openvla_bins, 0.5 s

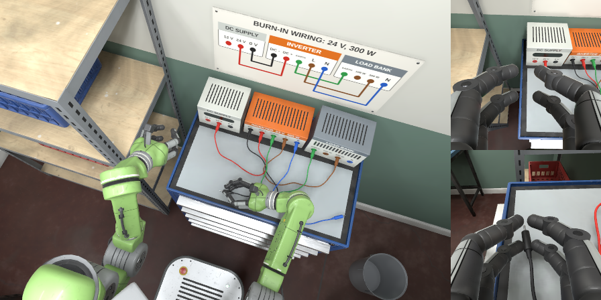R 13 145 1100, -86 -11 49, 31 -89 34, 3, tips 18 -9 147, 18 10 147, -18 14 148, -18 -10 147. L -170 -42 900, 23 -45 86, 95 29 -10, 18, tips 18 17 146, 18 -17 146, -18 -17 146, -18 17 146. Base. Camera 1141, 1 -36 -93

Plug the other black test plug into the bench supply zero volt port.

128 128 127 128 128 128 6 128 128 128 128 128 128 128 125 127 128 129 127 128 128 128 128 128 128 36 128 128 128 128 128 128 128 128 128 128 128 128 128 128 128
